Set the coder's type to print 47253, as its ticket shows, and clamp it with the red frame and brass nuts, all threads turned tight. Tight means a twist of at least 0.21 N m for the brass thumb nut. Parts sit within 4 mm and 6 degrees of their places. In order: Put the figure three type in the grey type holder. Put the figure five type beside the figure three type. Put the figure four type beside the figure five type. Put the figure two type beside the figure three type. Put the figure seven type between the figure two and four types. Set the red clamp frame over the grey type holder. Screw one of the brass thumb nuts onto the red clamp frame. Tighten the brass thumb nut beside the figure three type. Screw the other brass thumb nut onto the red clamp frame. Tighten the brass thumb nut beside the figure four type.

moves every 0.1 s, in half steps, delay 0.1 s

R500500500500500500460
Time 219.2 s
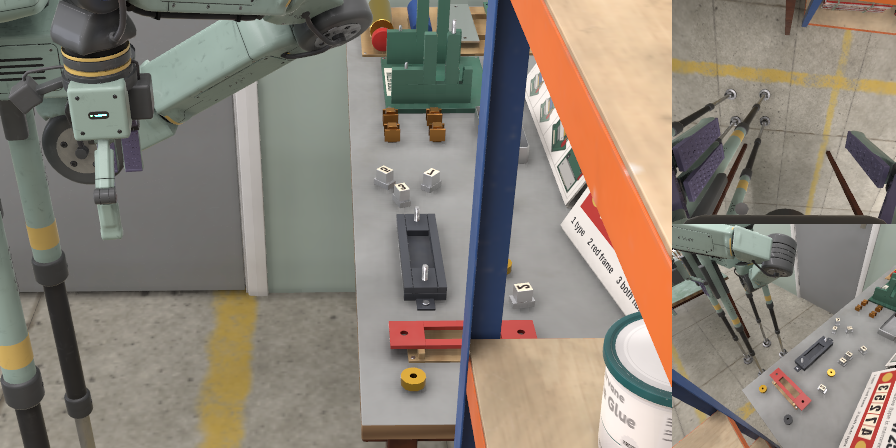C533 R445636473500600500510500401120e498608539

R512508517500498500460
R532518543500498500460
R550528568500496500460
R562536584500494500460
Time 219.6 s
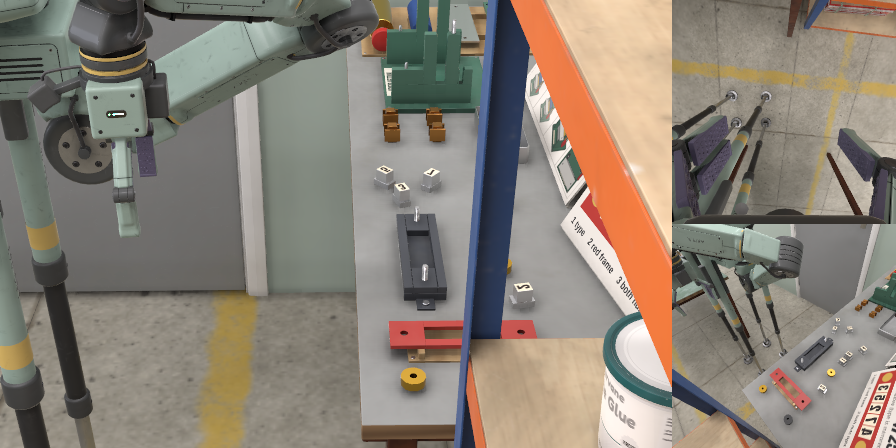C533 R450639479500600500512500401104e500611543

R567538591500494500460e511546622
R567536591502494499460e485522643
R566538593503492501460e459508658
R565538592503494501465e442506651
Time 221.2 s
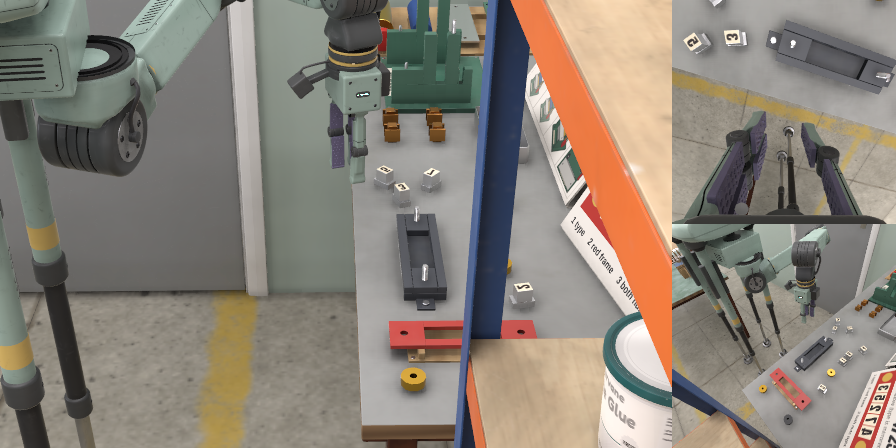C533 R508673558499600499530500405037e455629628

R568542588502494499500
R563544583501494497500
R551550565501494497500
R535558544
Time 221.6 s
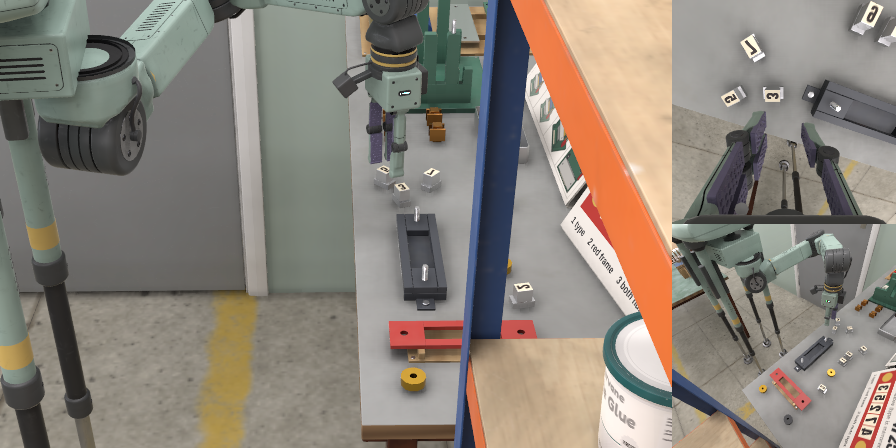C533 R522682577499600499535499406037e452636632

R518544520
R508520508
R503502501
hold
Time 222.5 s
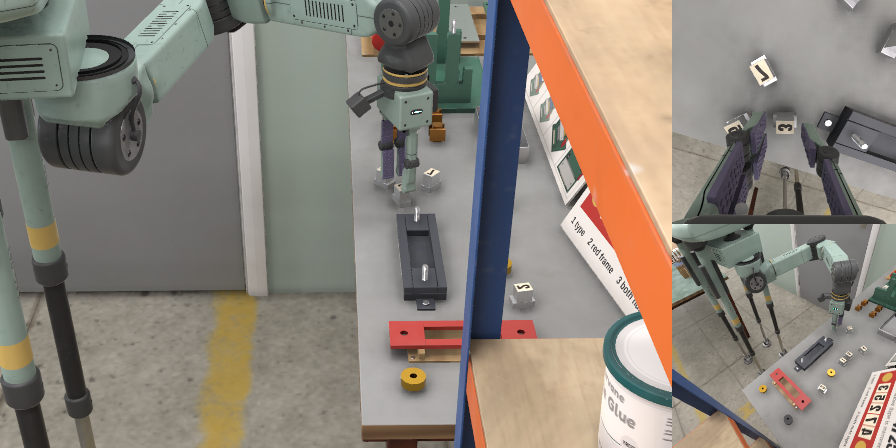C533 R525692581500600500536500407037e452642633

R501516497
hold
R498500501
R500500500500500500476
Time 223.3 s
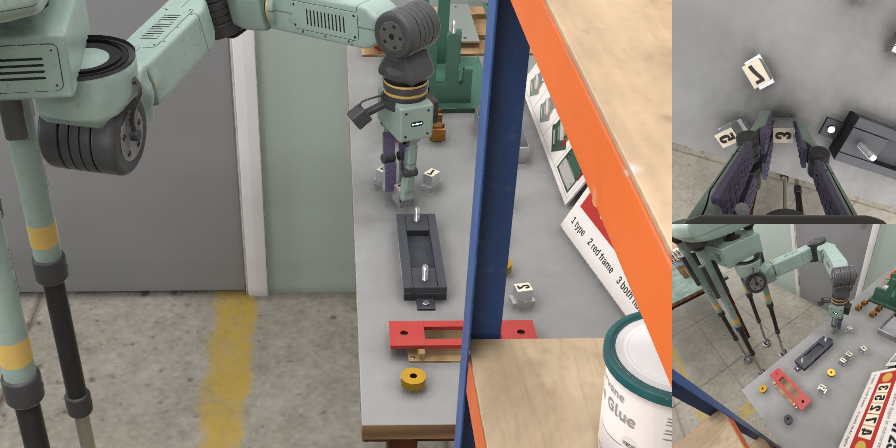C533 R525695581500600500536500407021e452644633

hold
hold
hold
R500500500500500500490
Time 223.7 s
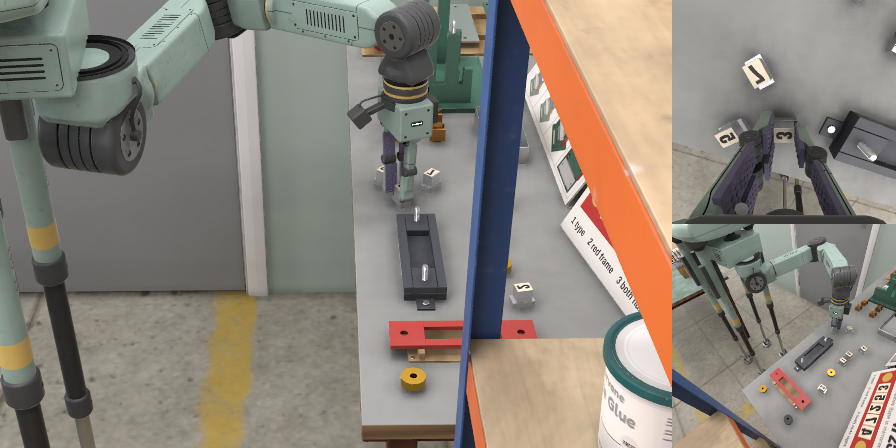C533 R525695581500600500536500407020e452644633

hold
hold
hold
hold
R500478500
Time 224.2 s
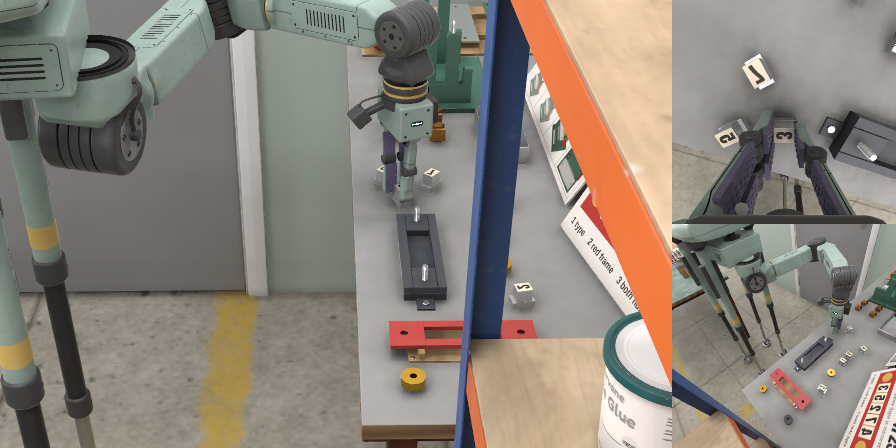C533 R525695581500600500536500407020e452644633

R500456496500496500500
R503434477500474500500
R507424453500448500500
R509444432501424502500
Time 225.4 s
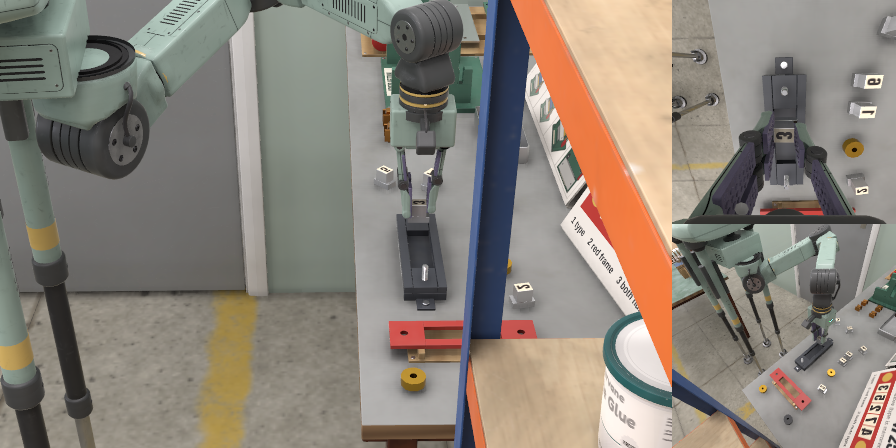C533 R529684550500600500600500499020e470627619

hold
hold
R500504500
R500508500500498500500
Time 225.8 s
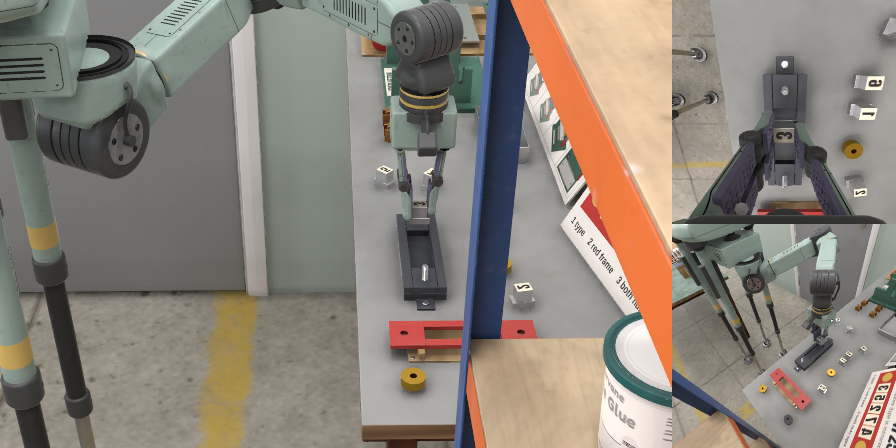C533 R529684550500600500600500500020e471627619

R502518499
R502528499
R500528500
R501522502
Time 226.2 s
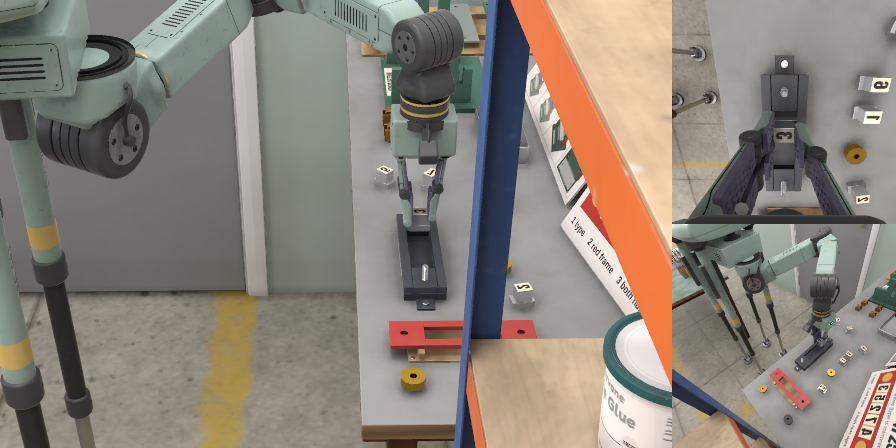C533 R529688550500600500600500501020e471629619

R500516504
R499514507
R501508506
R501504502
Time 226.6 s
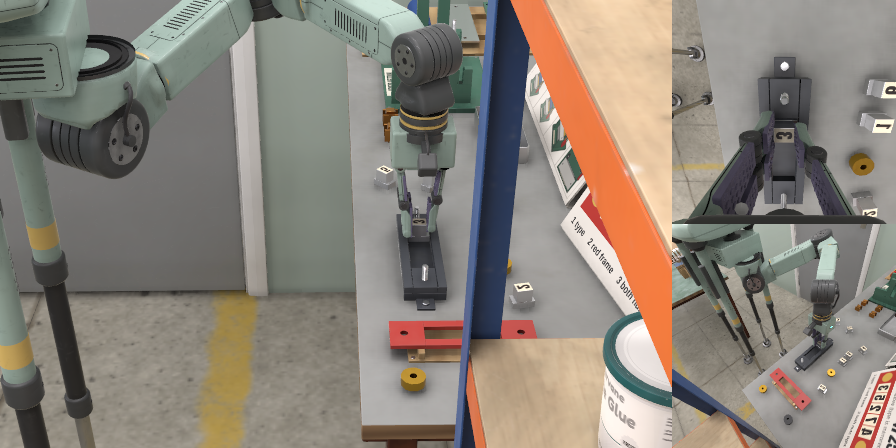C533 R529692551500600500600500501020e471631620

hold
hold
R501502502500500500510
hold
hold
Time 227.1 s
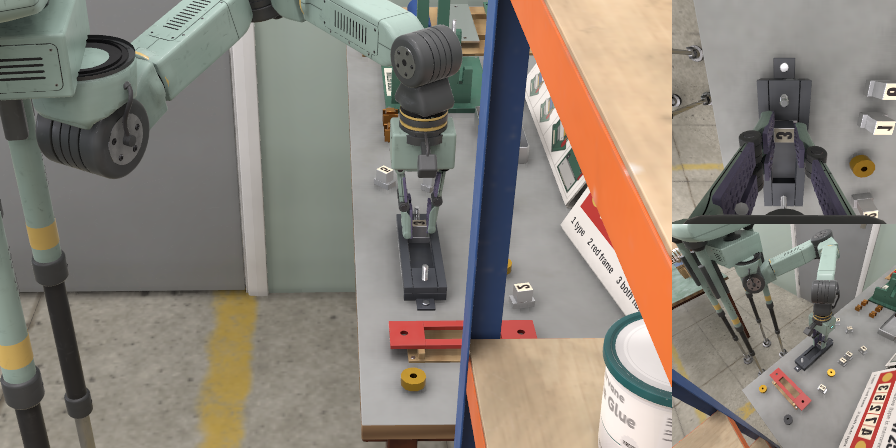C533 R529692551500600500600500501020e471631620

hold
hold
hold
R500478500
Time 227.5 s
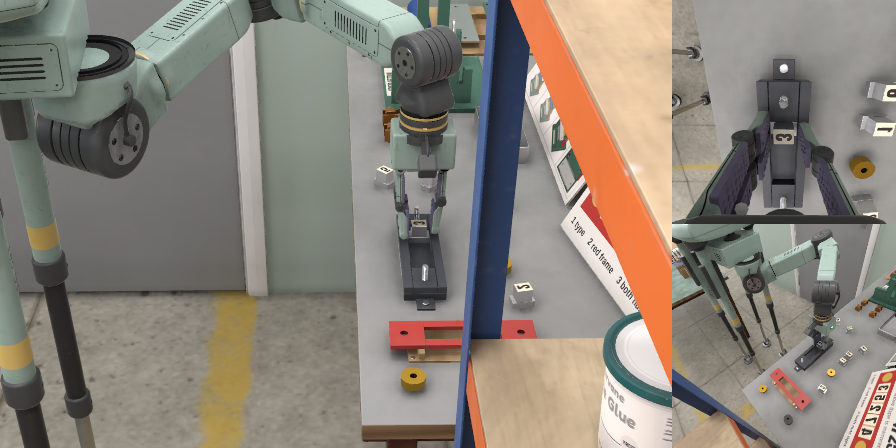C533 R530693551500600500600500501030e471631621

R499456507500504500508
R489452544500524500500
R479464586500544500500
R474480608500556500500
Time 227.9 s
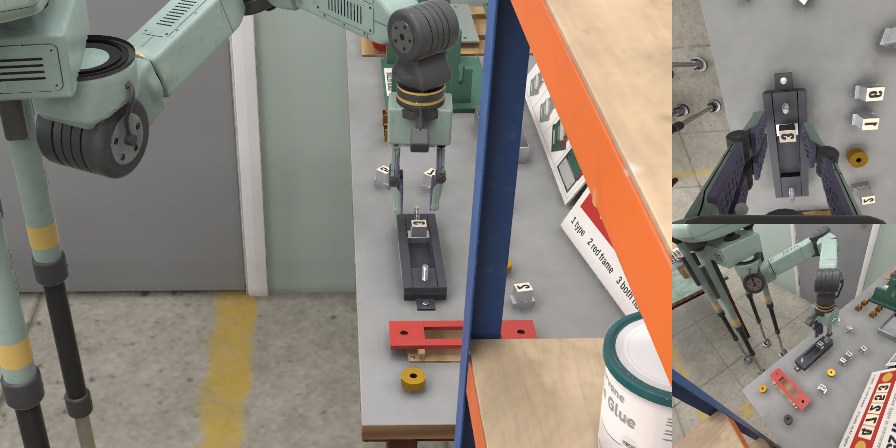C533 R528684558500600500599500488038e467629622

R471494618501564502500
R471504622501566502500
R473512617501562502500
R480530588503548501500
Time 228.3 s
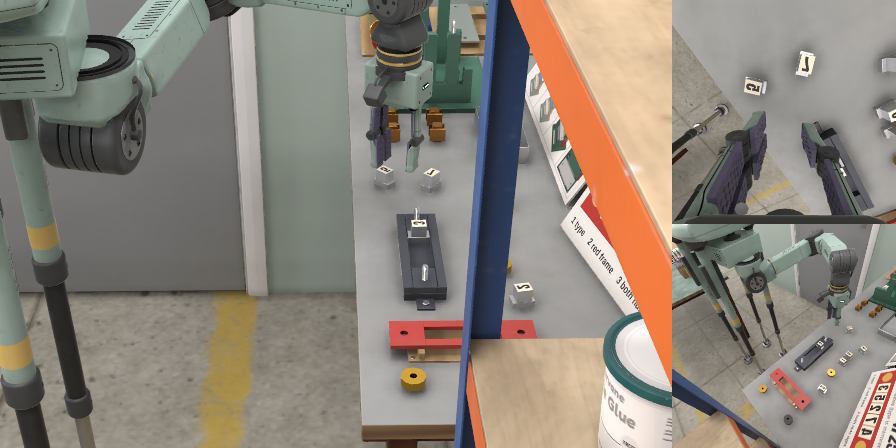C533 R522683584500600499583500445038e450636632

R488542556502530499500
R494532525500514500500
hold
hold
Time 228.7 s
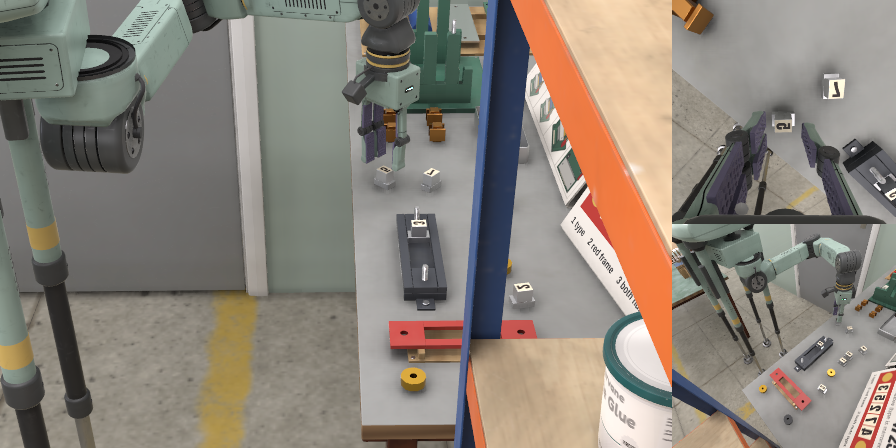C533 R520690594500600499571499429038e441643636

R500500500
R500504500
R500518500503498501500
R500532500503496501500
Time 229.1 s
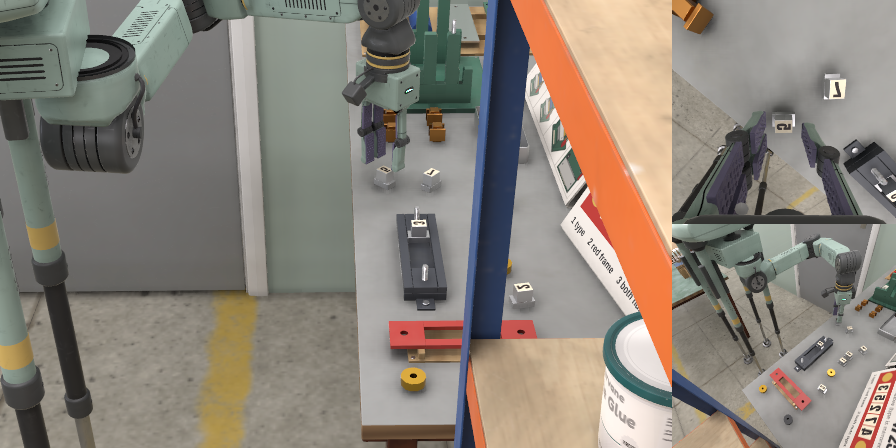C533 R520690594500600500571500430038e441643636

R500528500500496500500
R498516501
hold
hold
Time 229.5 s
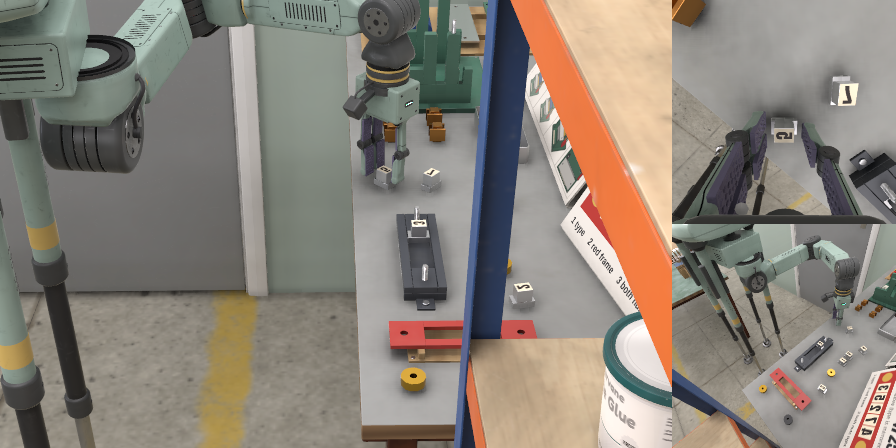C533 R519695594500600500573500431038e441645637

R500500500500500500475
hold
hold
hold
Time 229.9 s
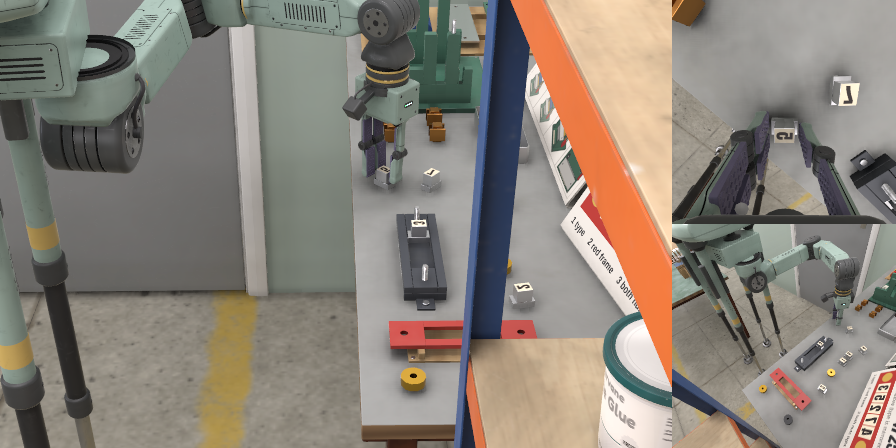C533 R519695594500600500573500431028e440645637

hold
hold
hold
hold
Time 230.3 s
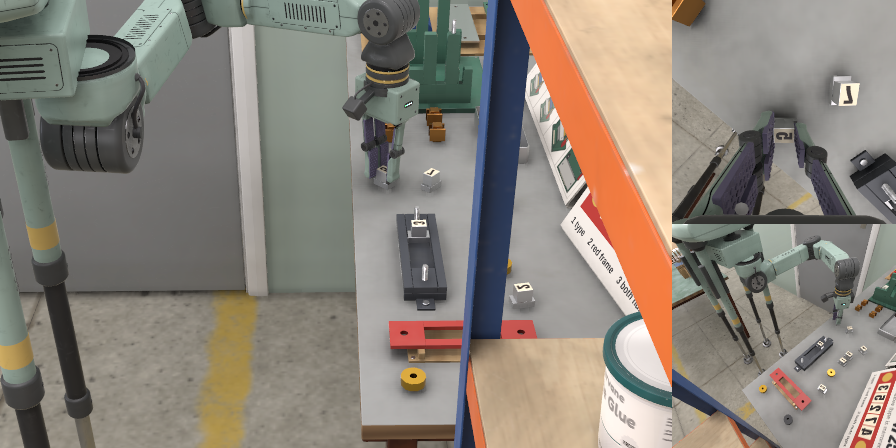C533 R519695594500600500573500431020e440645637

R500500500500500500490
hold
hold
hold
hold
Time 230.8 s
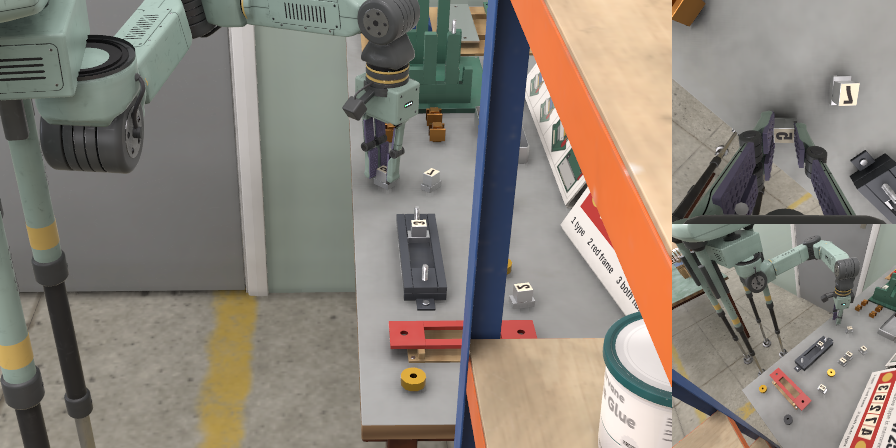C533 R519695594500600500573500431020e440645637

R500478500
R502454495500498500500
R506432475500488500500
R510426449500478500500e527420477
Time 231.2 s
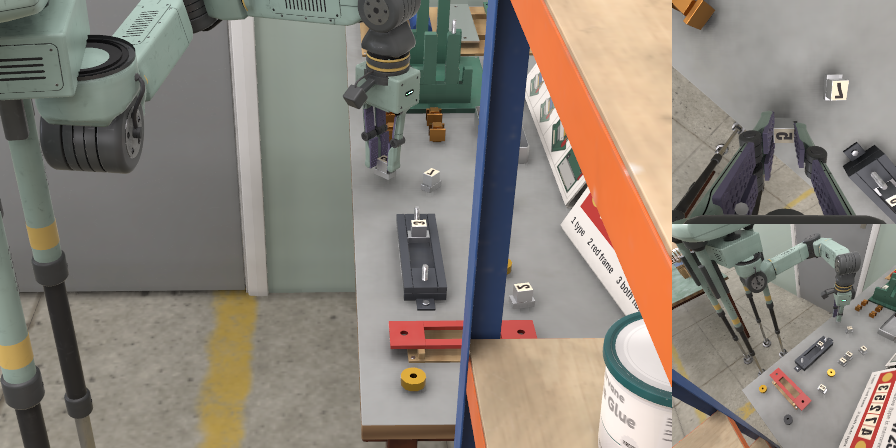C533 R520689593500600500574500433020e441643636

R517446420500464500500e543416468
R522472398500454500500e562448466
R525492388500450500500e576474464
R523500389500448500500
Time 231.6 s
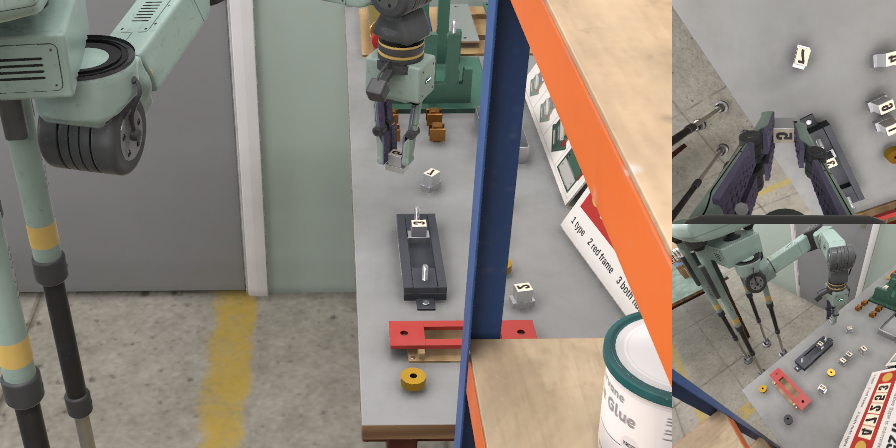C533 R524679574500600501590501457020e451628630

R523504389500448500500
R524510393497450499500e575488451
R518522418497462499500e561508464
R511532445499474498500
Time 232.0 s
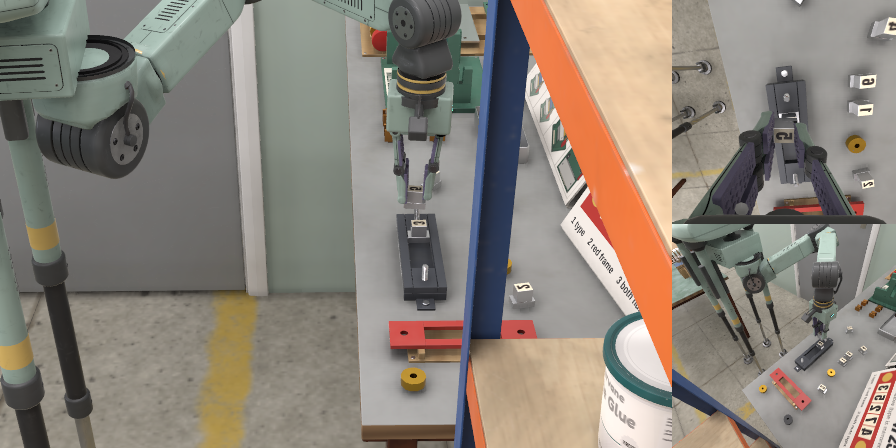C533 R528680551499600501600501493020e468623620

R506522473499488498500
hold
hold
hold
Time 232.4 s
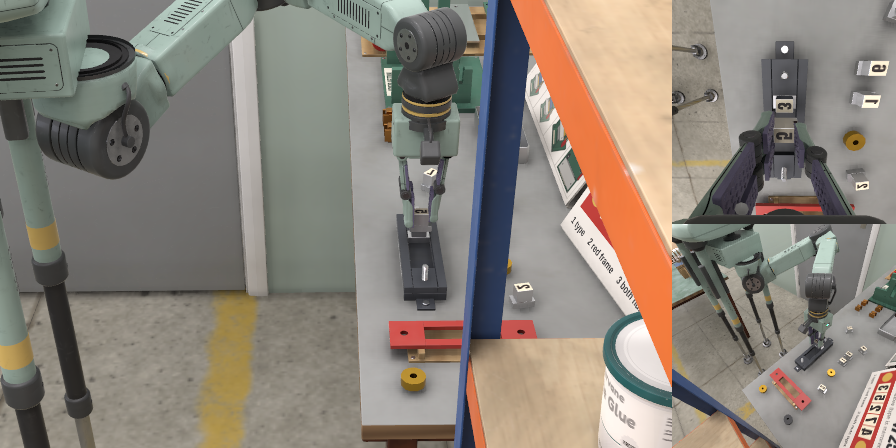C533 R529684546499600501600501501020e473625616

R498504501
R498508501
R501518502
R501526502
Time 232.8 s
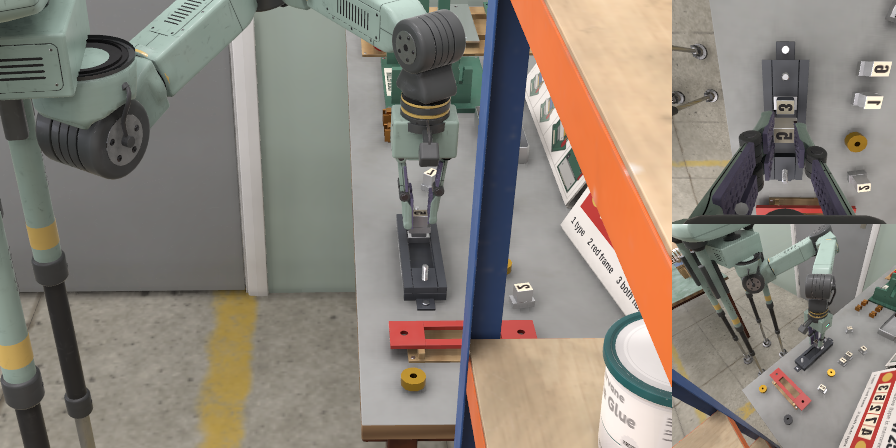C533 R529686546500600500600500501020e473625616

R500528500
R500524500
R500518504
R501514506
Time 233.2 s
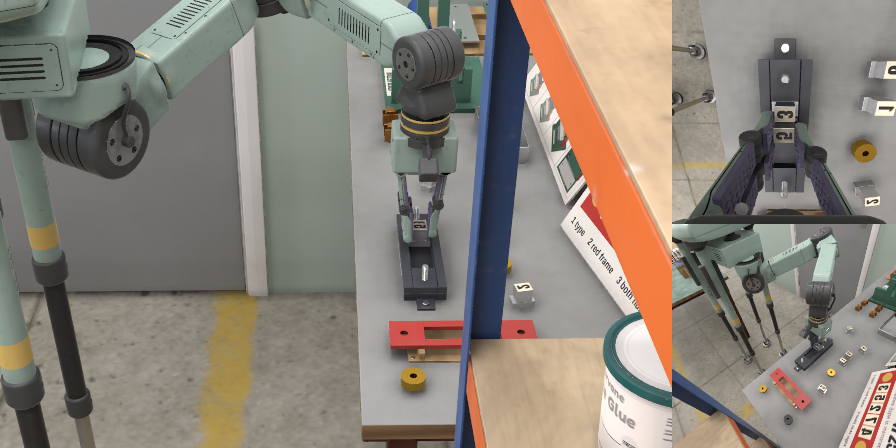C533 R529691546500600500600500501020e474628617

R501508506
R502504504
hold
hold
R501502502500498500510
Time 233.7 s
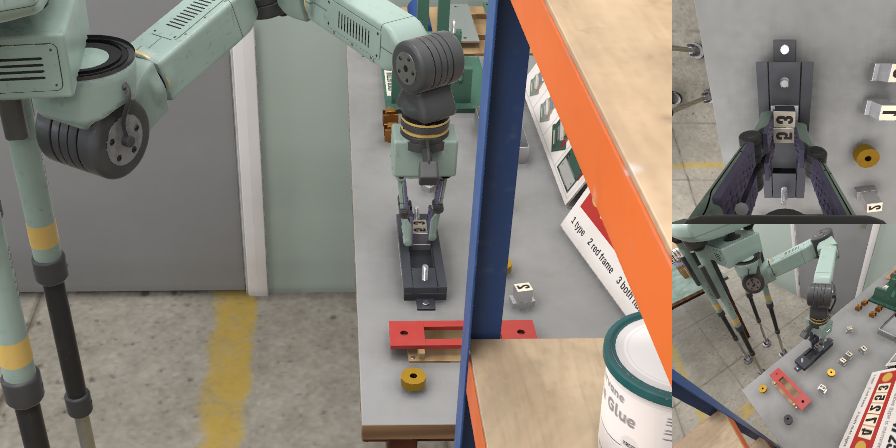C533 R529693547499600500600501501020e473629618

hold
hold
hold
hold
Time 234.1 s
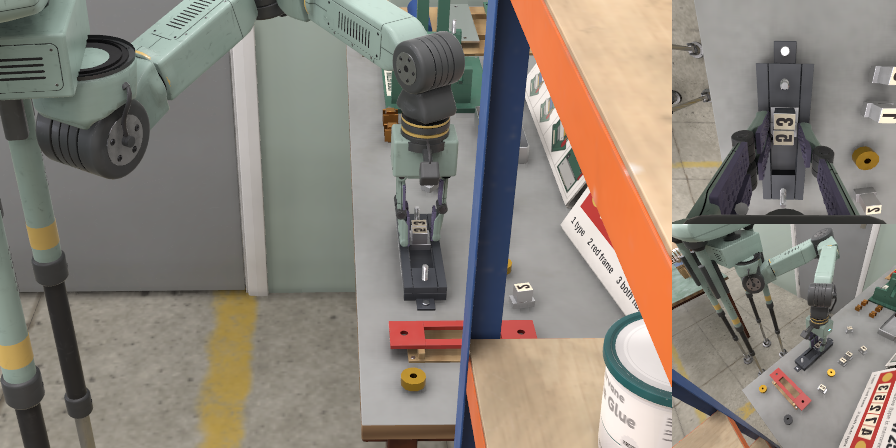C533 R529693547499600500600501502030e473629618

hold
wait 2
R500478500
R504458505500502500508
R527454525500506500500
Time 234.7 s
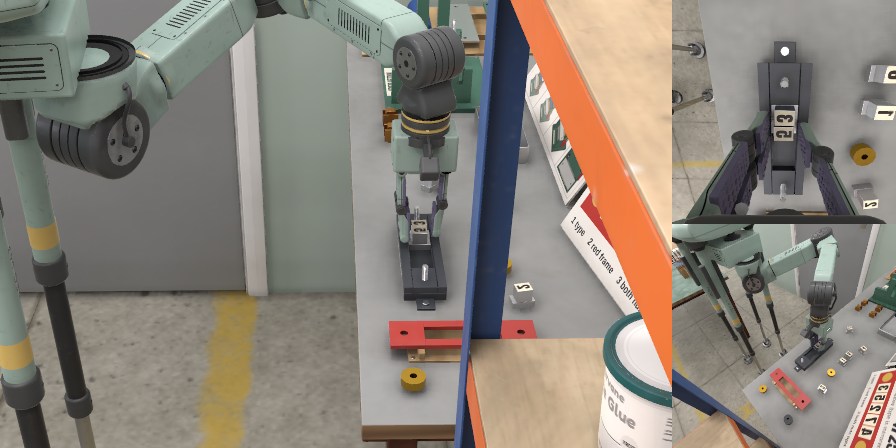C533 R530690547500600500600500501030e473628618

R552464547500512500500
R569478561500516500500
R574492568500518500500
R577500571502518499500
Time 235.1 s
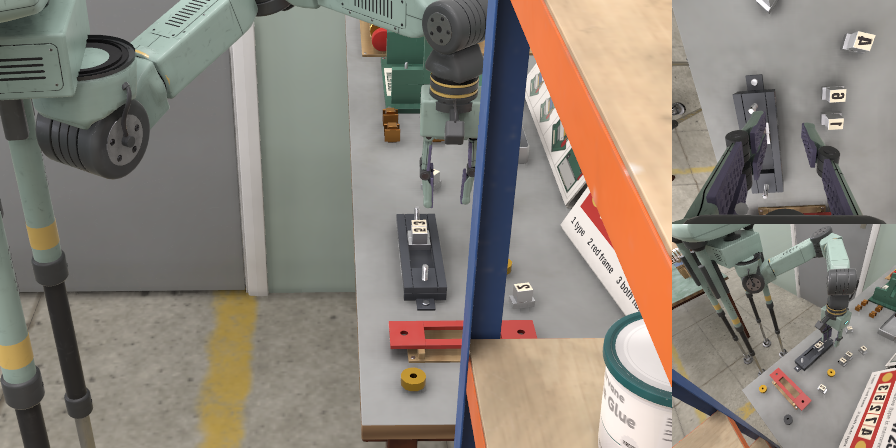C533 R541683558499600499600501492038e473627617

R577504571502518499500
R574508568502518499500
R567516562501516497500
R551530545501512497500
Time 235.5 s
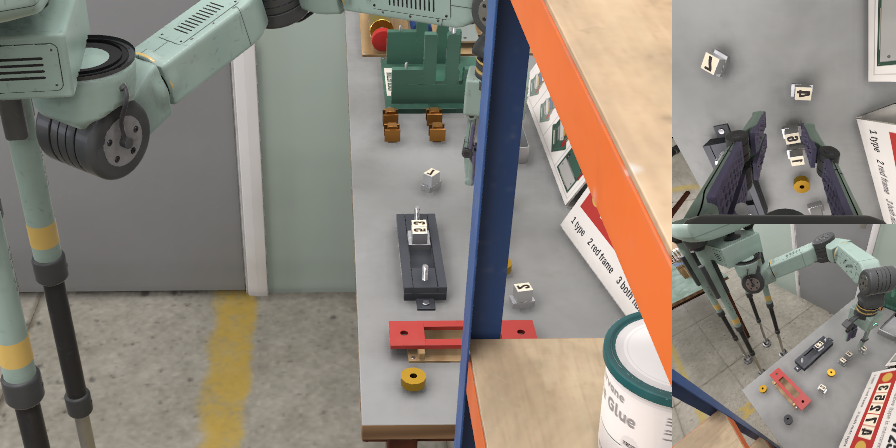C533 R558684572499600500598501479038e478631615

R529540526
R514530511502502499500
hold
hold
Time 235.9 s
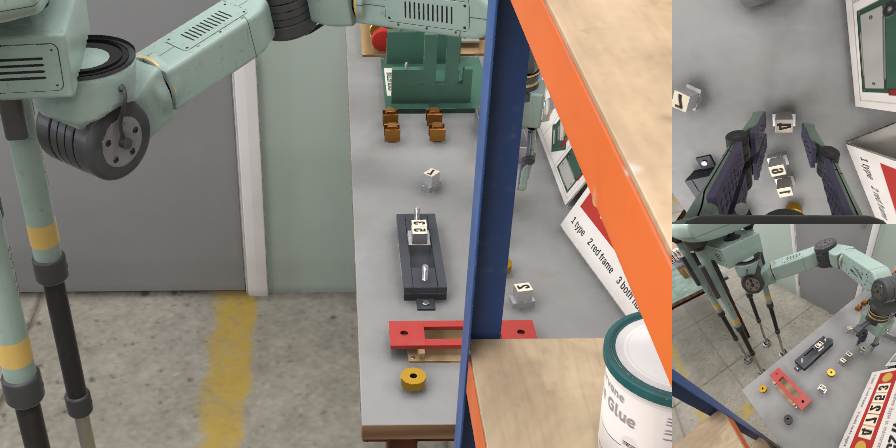C533 R563690577499600500597501474038e481636614

hold
R499518503
R498534501499498498500
R498530501
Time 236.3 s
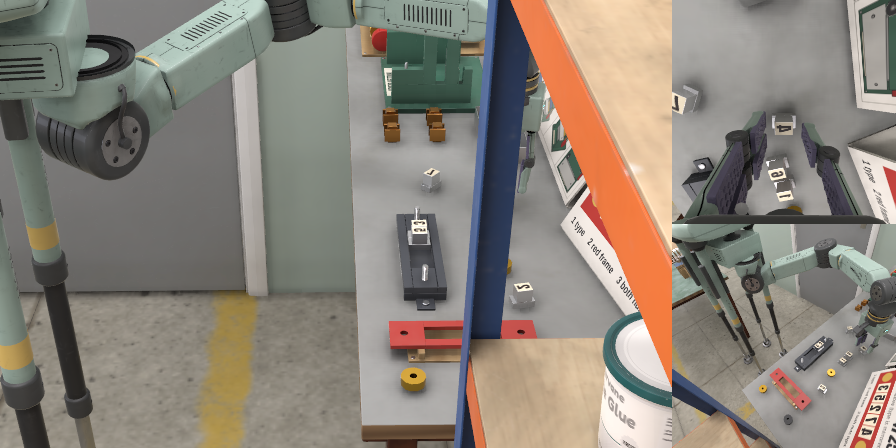C533 R563692578500600500597500475038e481636614

R500514500500498500500
hold
hold
R500500500500500500475
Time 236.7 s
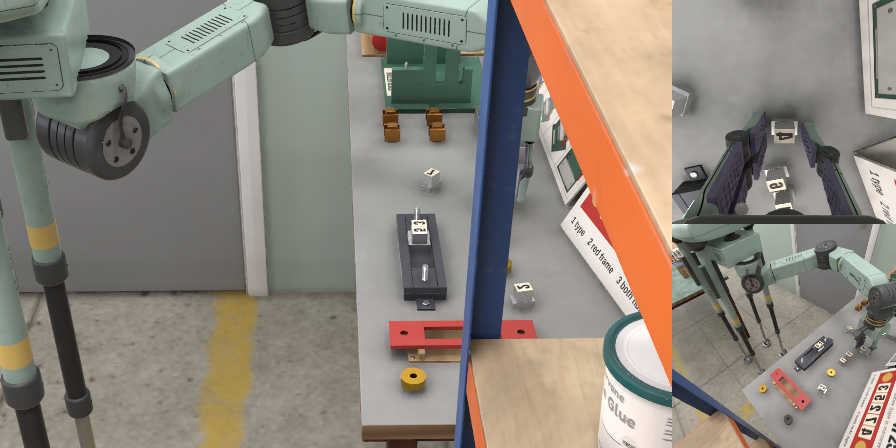C533 R563696578500600500597500476038e481638615

hold
hold
hold
hold
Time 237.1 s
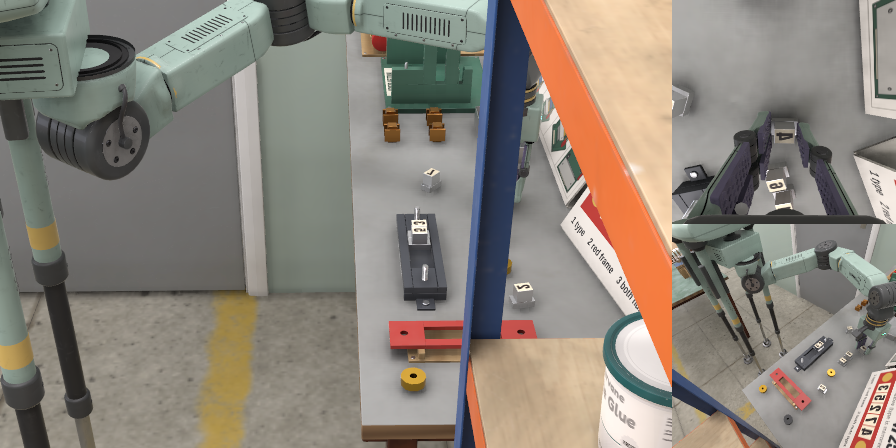C533 R563695578500600500597500476023e481638615

hold
hold
hold
R500500500500500500490
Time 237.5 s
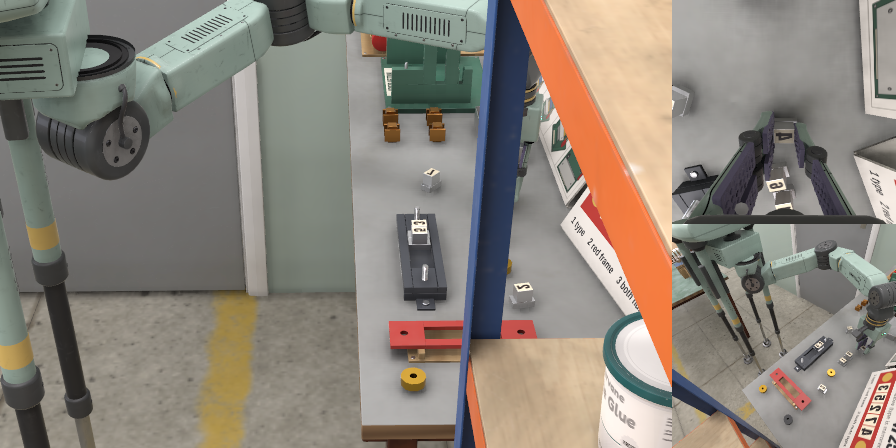C533 R563695578500600500597500476020e481638615

hold
hold
hold
hold
R500478500
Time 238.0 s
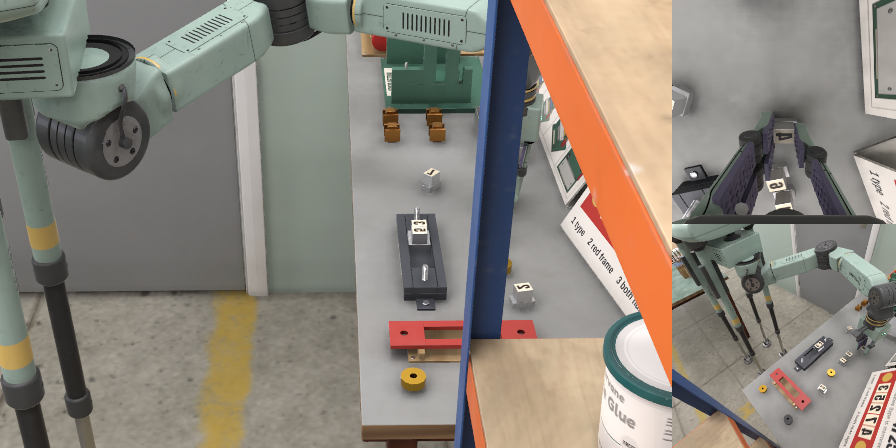C533 R563695578500600500597500476020e481638615

R498454496
R482432475500496500500
R463424451500492500500
R443446427500488500500
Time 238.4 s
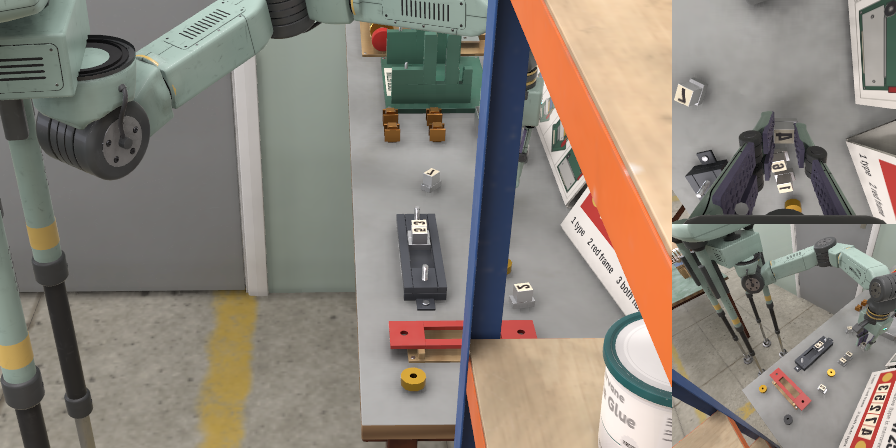C533 R561687575500600500597500477020e480634614

R431472408500484500500
R426494402501484502500
R424500398499484503500
R423504396498484501500
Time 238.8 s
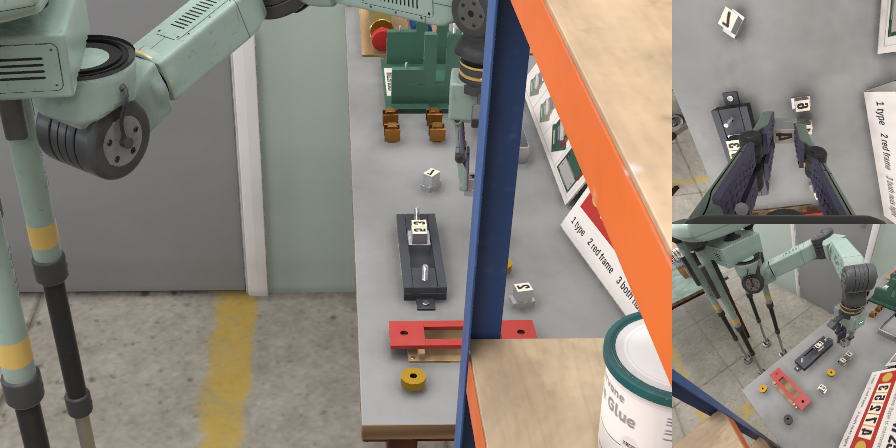C533 R547679557501600501599499488020e477627614

R426508404498484501500
R441522421499486503500
R459532446497490503500
R480524474
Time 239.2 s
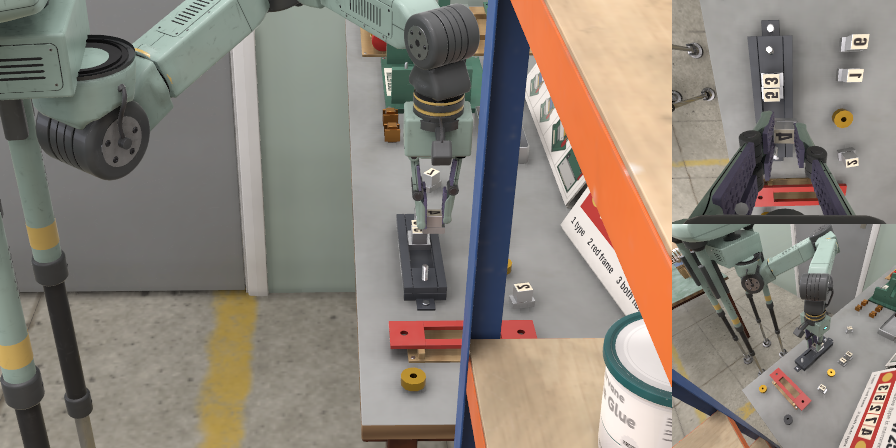C533 R532681537501600501600499499020e479623610

hold
hold
R502500499
hold
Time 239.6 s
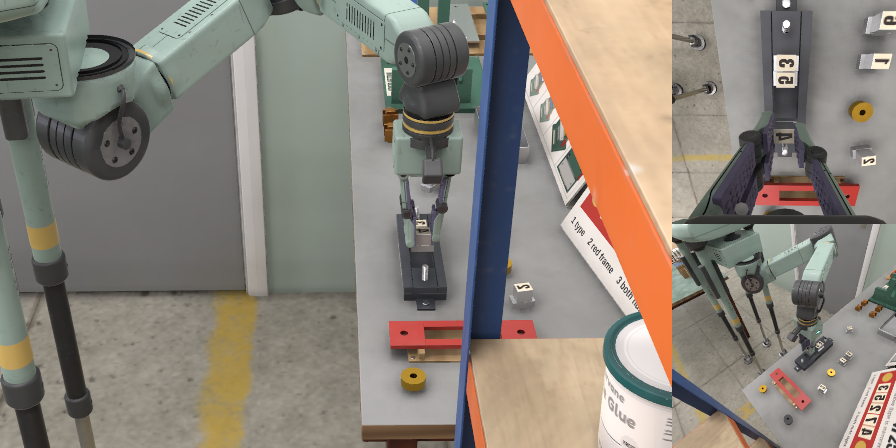C533 R529684534500600500600500501020e480624610

hold
R500504500
R499508498
R499518498
